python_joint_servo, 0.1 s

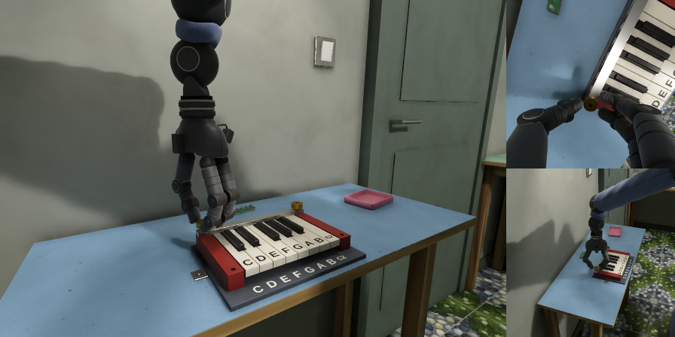R joints 111 5 116 110 57 10 35, 546 -695 870, 0 -1 -100, -52 86 -1, 27, tips 0 -25 176, 15 24 178, -15 24 178. Torso joints 666. Base. Camera 608 -241 1047, -33 -92 -20, -94 34 -1
arm.servo_j([1.929, 0.096, 2.023, 1.915, 0.989, 0.172, 0.614])
arm.gripper.move(0.027)
arm.move_thumb(0.000, -0.025, 0.176)
arm.move_index(0.015, 0.024, 0.178)
arm.move_middle(-0.015, 0.024, 0.178)
torso.move(0.666)
base.move(0.000, 0.000, 0.000)

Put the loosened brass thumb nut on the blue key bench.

arm.servo_j([1.971, 0.119, 2.067, 1.916, 0.923, 0.199, 1.014])
arm.move_index(0.015, 0.023, 0.178)
